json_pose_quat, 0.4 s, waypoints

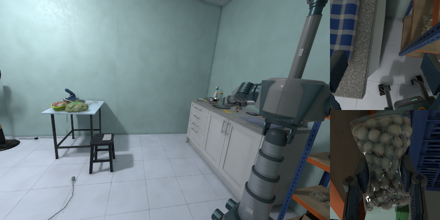R 411 -343 301, 96 -24 11, 11 -3 -99, 41. L 466 135 294, 62 -17 -76, -25 -97 0, 96. Base. Camera -956 -222 584, 56 79 -25, 82 -56 9
{"right": {"position": [0.411, -0.343, 0.301], "rotation": [0.459, -0.411, 0.524, -0.588], "gripper": 0.041}, "left": {"position": [0.466, 0.135, 0.294], "rotation": [0.045, 0.931, -0.119, 0.341], "gripper": 0.096}, "base": [0.000, 0.000, 0.000]}

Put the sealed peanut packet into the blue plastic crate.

{"right": {"position": [0.410, -0.345, 0.300], "rotation": [0.459, -0.410, 0.524, -0.588]}, "left": {"position": [0.466, 0.133, 0.295], "rotation": [0.044, 0.931, -0.119, 0.342]}, "base": [0.000, -0.001, 0.000]}
